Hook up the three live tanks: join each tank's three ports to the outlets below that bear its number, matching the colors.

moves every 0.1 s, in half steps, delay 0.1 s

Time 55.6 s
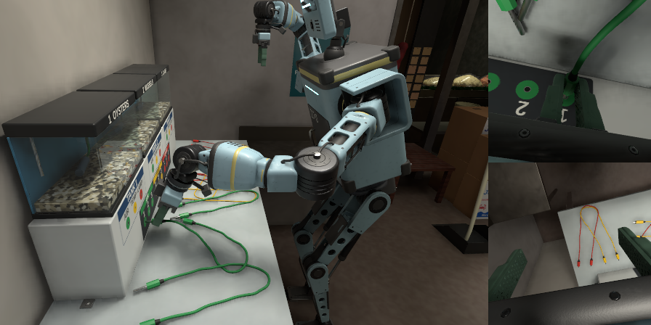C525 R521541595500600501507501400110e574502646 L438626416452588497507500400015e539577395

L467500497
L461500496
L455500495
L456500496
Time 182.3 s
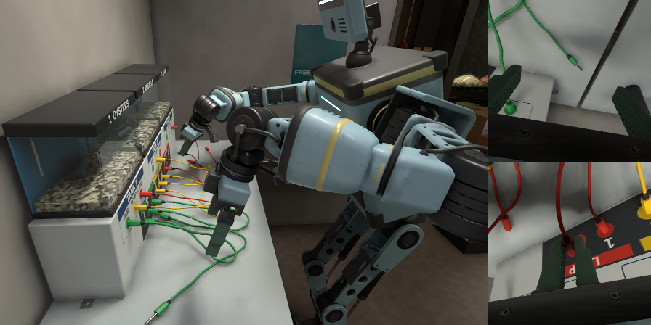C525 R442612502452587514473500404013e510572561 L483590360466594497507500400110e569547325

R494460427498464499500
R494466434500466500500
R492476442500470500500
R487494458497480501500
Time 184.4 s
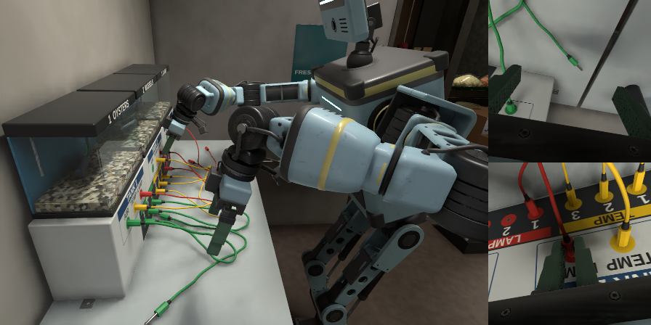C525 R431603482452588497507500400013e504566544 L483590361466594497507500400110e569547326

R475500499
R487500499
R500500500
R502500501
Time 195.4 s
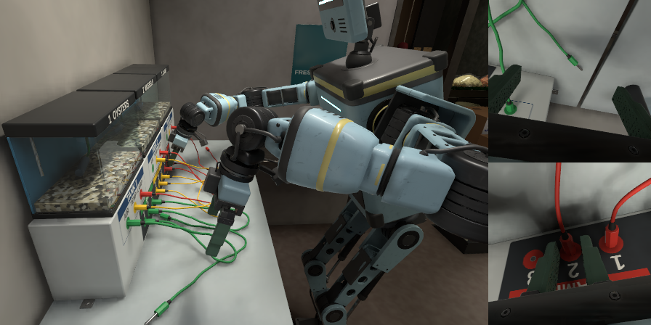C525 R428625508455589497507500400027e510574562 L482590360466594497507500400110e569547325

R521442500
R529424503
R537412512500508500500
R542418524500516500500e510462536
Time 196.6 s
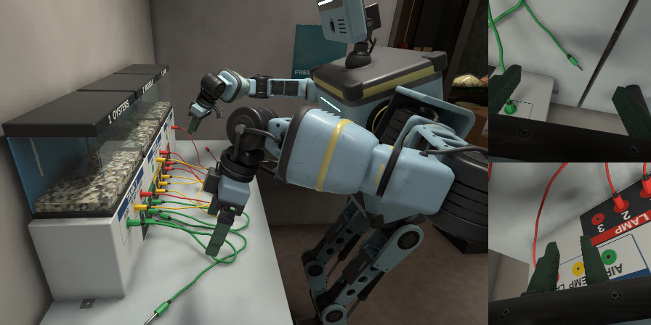C525 R449599528456588517463500407027e518564580 L483590360466594497507500400110e569548325

R532492553502538501500
R527492553502536501500
R510496550502536501500e511492513
R497498549502536501500
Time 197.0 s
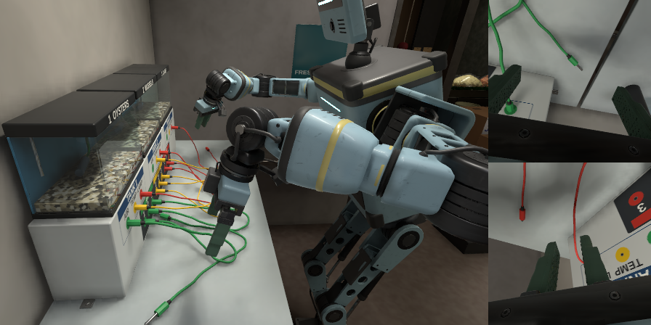C525 R456597539462588530438500421027e522564584 L483590360466594497507500400110e569548325

R503498550502536501500
R518500549502536501500e511490513
R527502550502536501500e516476521
R531510550502534501500e518474522
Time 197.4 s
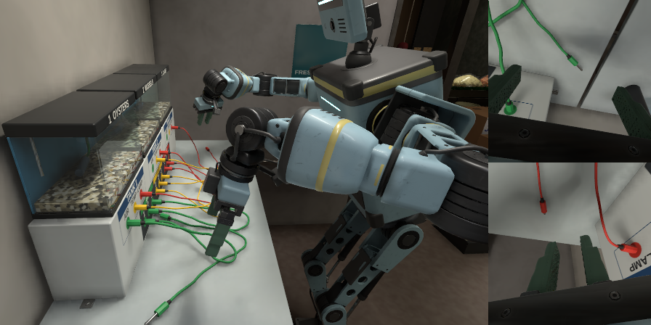C525 R457597550471587539419499441027e523562586 L482590360466594497507500400110e569547325

R526544543503528499500e519500520
R515576534500520500500e515522513
R505596524500510500500e510534506
R499588513
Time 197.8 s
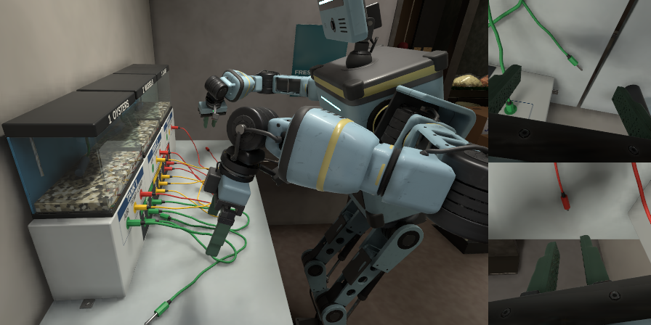C525 R462609560480587546408500461027e528563590 L483590360466594497507500400110e569547325

R499568506
R498546503
R497522501
hold
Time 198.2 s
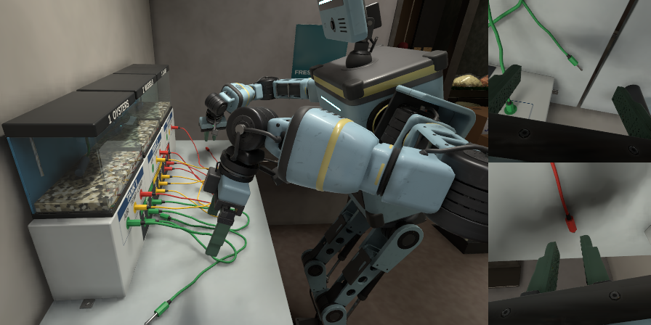C525 R462621562480587546408499461027e528567590 L483590360466594497507500400110e569547325

hold
hold
R498514508501498498500
R493528517501496498500
R488542525500496500500
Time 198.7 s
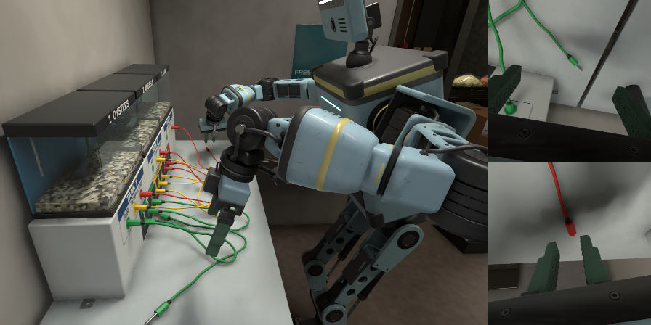C525 R461624563480587546409500460027e529569590 L483590360466594497507500400110e569547325

R485548530500496500500
R489546526
R492534518500498500496
R494522510
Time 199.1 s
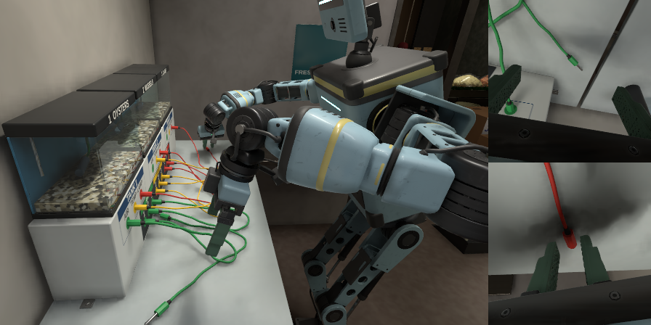C525 R458634568479587545409501458026e530572590 L483590360466594497507500400110e569547325

R497510505
hold
hold
R500500500500500500478
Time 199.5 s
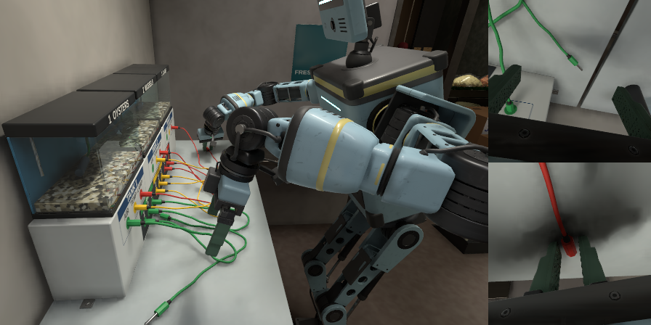C525 R458636569479587545410500457023e530573590 L483590360466594497507500400110e569547325

hold
hold
hold
R500498500e499492502
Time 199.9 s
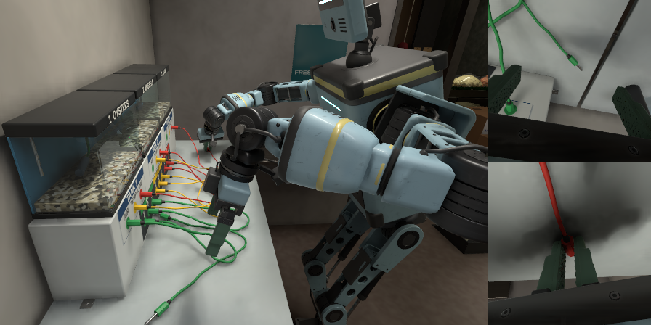C525 R458636569479587545410500457012e530573590 L483590360466594497507500400110e569547325

R501484498
R502464497
R502438492
R503418490
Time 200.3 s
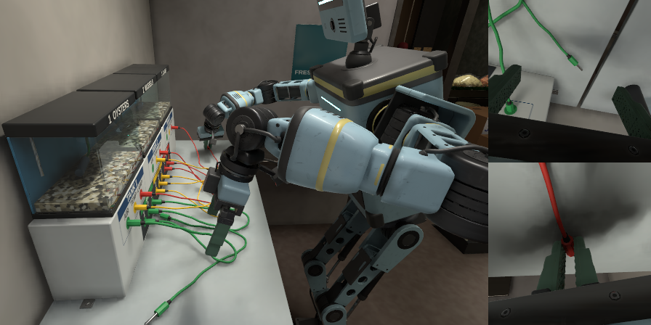C525 R458632569479587545410500457012e530570591 L482590360466594497507500400110e569547325

R504404489
R504398489500500500500e497458505
R503398483500496500500e495456501
R502404476500492500500
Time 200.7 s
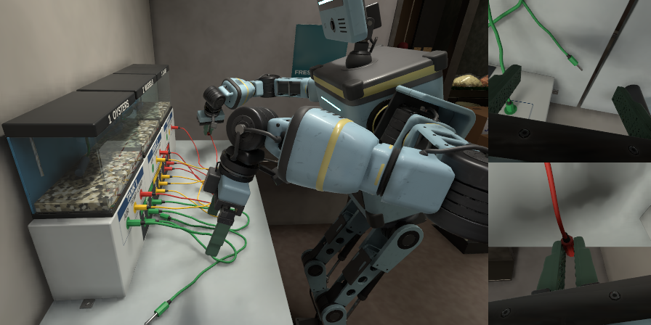C525 R459612567478587545410500457012e530563592 L483590360466594497507500400110e569547325

R498432467500480500500
R494466458500468500500
R493488457498464499500
R491496456498464499500
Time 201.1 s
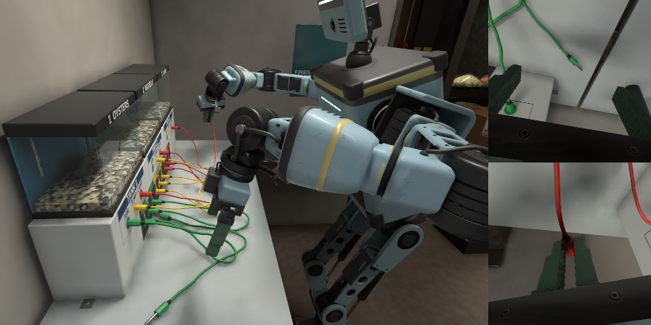C525 R459597560472586542417500444012e528558592 L483590360466594497507500400110e569547325

R491500456500464500500
R493502457500464500500
R491504456500464500500e498496499
R487510455497464501500
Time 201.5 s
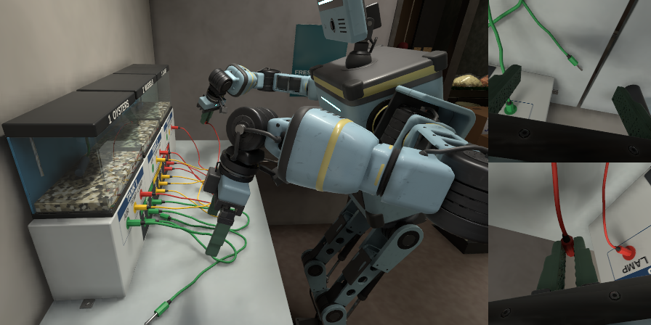C525 R457597550462587533436500423012e528558591 L483590360466594497507500400110e569547325

R479522453497464501500
R471536453500464500500
R464544454500464500500
R461548455500464500500
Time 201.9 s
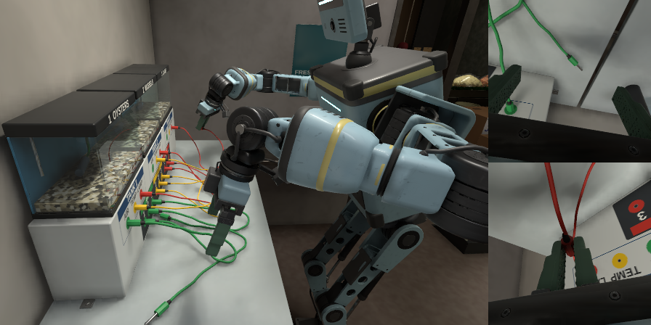C525 R453601540455587521459500409012e526560589 L483590360466594497507500400110e569547325

R462550453500464500500
R462550453499464502500
R462550453499466502500e482516476
R463550456500468500500
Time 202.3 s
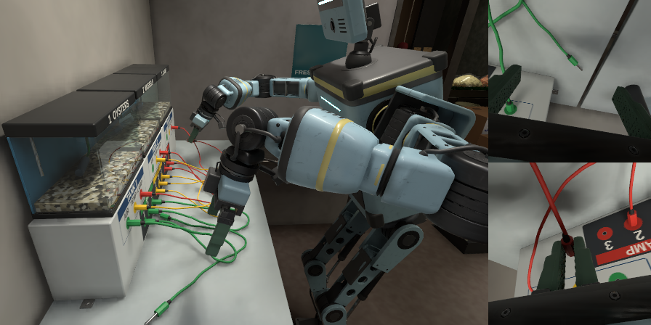C525 R444613528450587506488500401012e521565583 L483590360466594497507500400110e569548325

R464550466500474500500
R470550476498480499500
R477544487
R484534495499496502500
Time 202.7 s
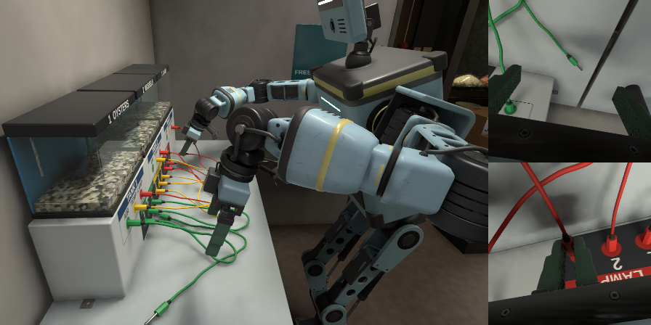C525 R437623521451587498505500400012e518569578 L482590360466594497507500400110e569548325

R492520498
R498506499
hold
hold
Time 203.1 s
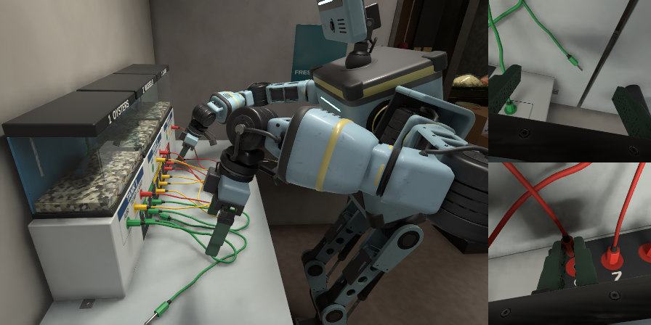C525 R435628521450587496507500400012e517571576 L483590360466594497507500400110e569548325

R491494499
R484488500501502498500
R480488498
R480494498
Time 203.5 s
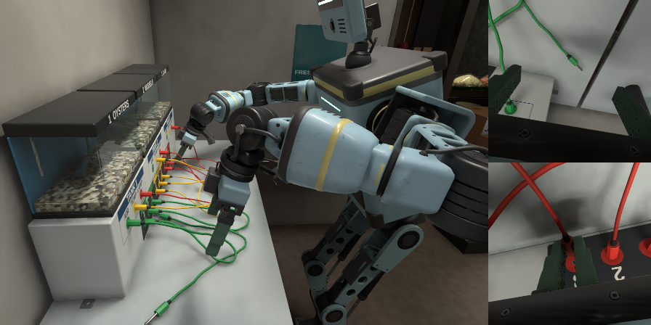C525 R432626521451587497506500400012e516571575 L483590360466594497507500400110e569548325

R481496501
R482498499
R482500499
R480500498
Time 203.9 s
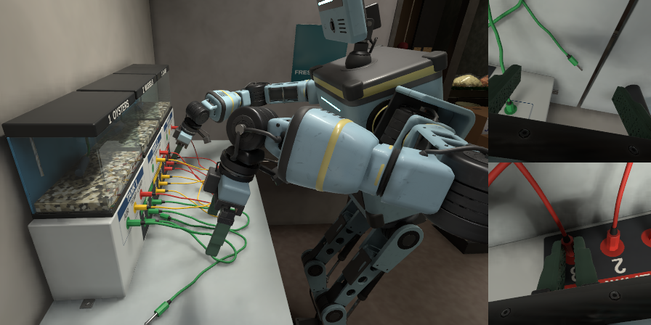C525 R429626520451587497506500400012e515571572 L483590360466594497507500400110e569548325

R475500499
R470500499
R475500499
R478500499499500506500e496494495
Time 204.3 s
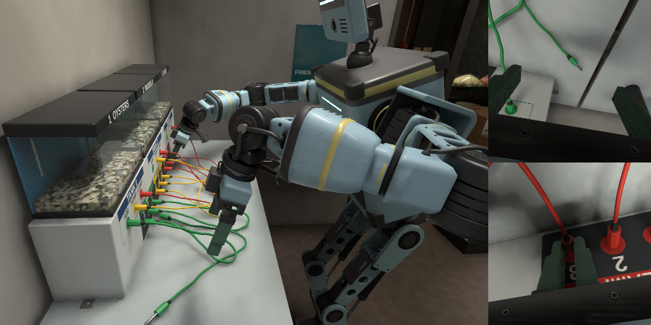C525 R427626520453588497507501400012e513571569 L483590361466594497507500400110e569548325

R491500499
R502500501
R504500500
hold
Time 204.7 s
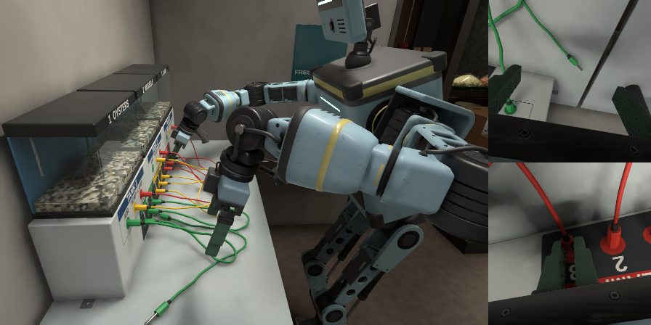C525 R427626520451587497507500400012e514570571 L482590360466594497507500400110e569548325

hold
hold
R501498498500500500515 L498500508500506500500
L497502517502512501493
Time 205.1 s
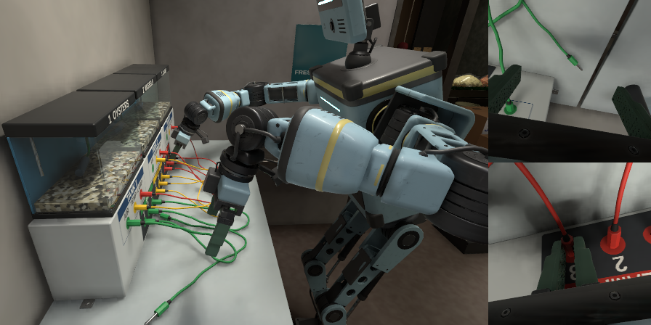C525 R427626520450587497507500400018e514570571 L482590361466594498505500400110e569548326

R507486500 L496502530501522503500
R515470502 L493502540501530503490
R526446503 L492502546501534503500
R533428503500500500507 L493504549501534503494
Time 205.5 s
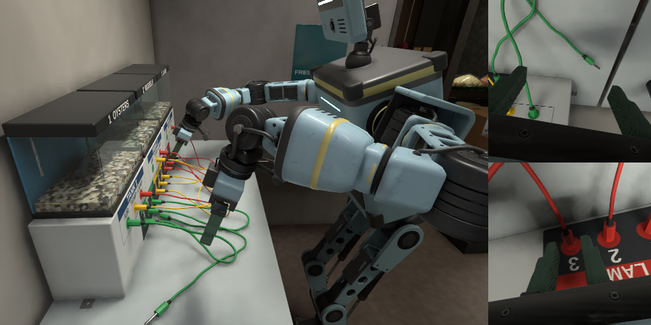C525 R430621520450587497507500400027e514569573 L481591368465593504488500401097e568548326

R536414502e513458526 L493504552501536503500e481492505
R537408500499498497509e510454522 L492504551502536504494
R546410501500496493500e512456523 L493502549502536504500
R556420502500492488511 L494506550501536503495
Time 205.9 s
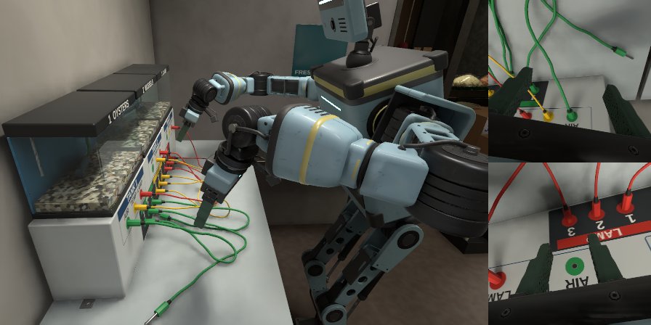C525 R439600521452588496508500400043e518558580 L480592380465592516459500409085e563547328

R564422505502488485500 L493502552502536504500
R573428505502486480511 L493502552502536504494
R576432505503484479500 L493504549503536502500
R578430506503482479510 L494504550502536501494
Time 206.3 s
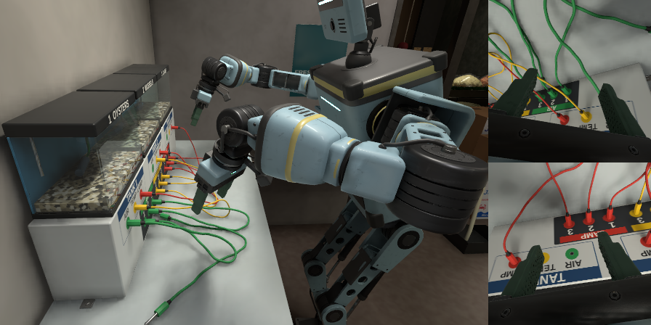C525 R453586522462592494516500401065e521553584 L478592390468591525438500422074e559547330

R579430504503482479500e514462512 L494504550502536501500e469496517
R579430507505484480511e513460510 L494504550503536502495e472494516
R579430507505484480500e508464502 L495502548503536502500
R578430506506482478511e507462500 L495504548503536502494
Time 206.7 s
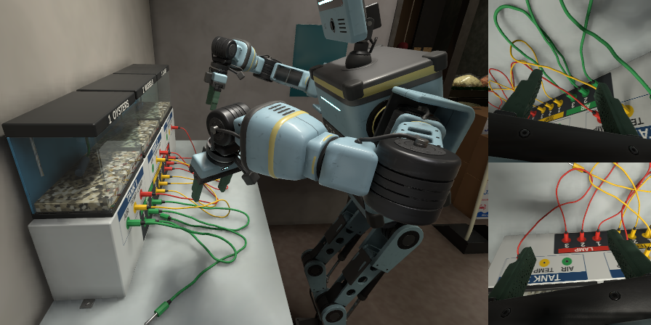C525 R470571524477597493529500404087e524545587 L477593401476591534419500442063e552547333

R578430506508482479500e513448501 L494504550503534502500
R578428506507484481509e523430504 L494502550503536502494
R575434506506484482500e530426504 L495504548503536502500e479500513
R568438507507486483504e534428501 L497504549503536502494e463510527
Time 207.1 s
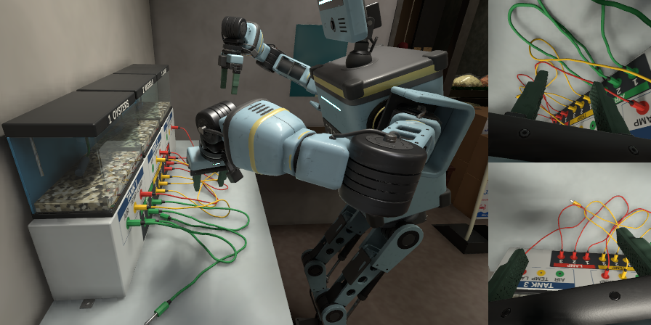C525 R489554525493600497542500409107e530530588 L476594413486589543405500469051e543547339

R552454507505490487500e526448499 L495504548503536499500
R533466503503492490500e522460499 L495500548503536499495
R515488502 L496506546503536499500
L495502548503536502494
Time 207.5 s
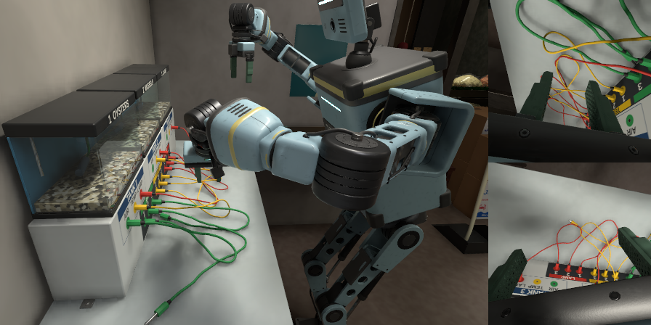C525 R497547526500600500547500412110e534521588 L475594424499588547400500497040e534550346

L496504546504534500500
L496502546504534500495
L497504545503534499500
L498504540503532499500e468502544
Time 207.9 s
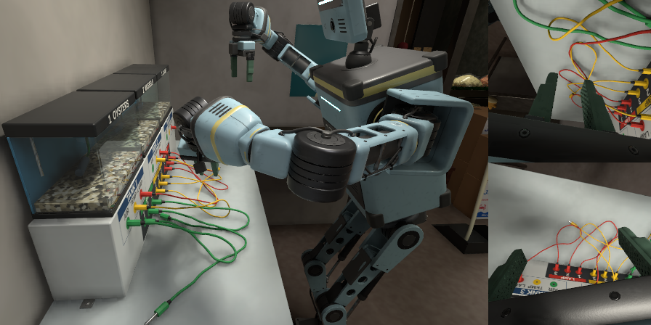C525 R497547526500600500547500412110e534521587 L475595433510587548402500520029e528552353

L498502531502524501500
L498500520502516501500
L499502509
L501502503500502500497
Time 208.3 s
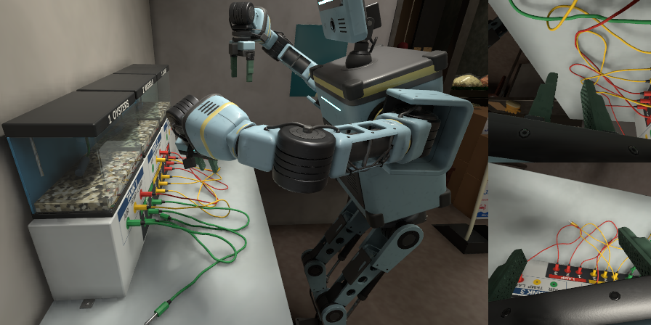C525 R497547526500600500547500412110e534521587 L475596439518586547407500536029e523552361

L500500500
hold
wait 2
B500499500
B500496500
